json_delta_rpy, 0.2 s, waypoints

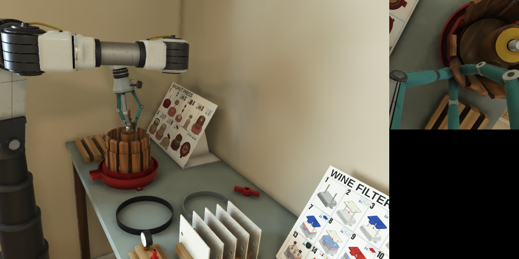R 449 -67 175, 7 -20 -98, -95 29 -13, 4, tips 0 -6 198, 12 7 199, -4 1 199. Base. Camera -320 -1073 674, 70 61 -37, 67 -74 6

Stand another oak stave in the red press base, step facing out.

{"arm": {"position": {"x": -0.9, "y": -1.9, "z": -6.1}, "grip": 0.00, "thumb": {"thumb_x": 0.0, "thumb_y": 10.2, "thumb_z": -3.8}, "index": {"index_x": -14.7, "index_y": -8.4, "index_z": -6.2}, "middle": {"middle_x": 14.1, "middle_y": -7.2, "middle_z": -6.3}}}
